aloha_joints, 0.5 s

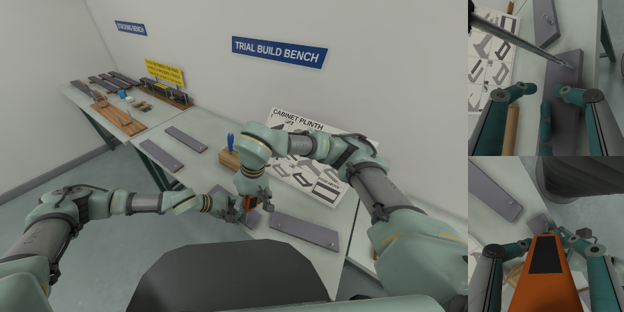R joints 75 23 -73 129 -146 137 153, 349 -67 174, 0 0 -100, 20 98 0, 36, tips 0 -29 145, 27 14 145, -15 11 145. L joints 61 34 -101 115 -149 27 -105, 399 -55 35, 17 -80 -57, -91 10 -41, 29, tips 0 21 144, 22 -13 146, -19 -12 145. Torso joints 444. Base. Camera 104 -5 622, 70 -5 -71, -7 -100 0
[1.062, 0.601, -1.755, 2.003, -2.607, 0.476, -1.833, 0.21, 0.000, 0.021, 0.144, 0.022, -0.013, 0.146, -0.019, -0.012, 0.145, 1.314, 0.402, -1.269, 2.253, -2.545, 2.393, 2.674, 0.25, 0.000, -0.029, 0.145, 0.027, 0.014, 0.145, -0.015, 0.011, 0.145, 0.444, 0.000, 0.000, 0.000]

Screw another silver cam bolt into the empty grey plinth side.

[1.059, 0.598, -1.758, 1.994, -2.609, 0.478, -1.834, 0.26, 0.000, 0.026, 0.146, 0.023, -0.013, 0.146, -0.022, -0.012, 0.146, 1.294, 0.408, -1.280, 2.254, -2.563, 2.380, 2.682, 0.15, 0.000, 0.003, 0.128, -0.013, -0.007, 0.117, 0.019, -0.011, 0.114, 0.444, 0.000, 0.000, 0.000]
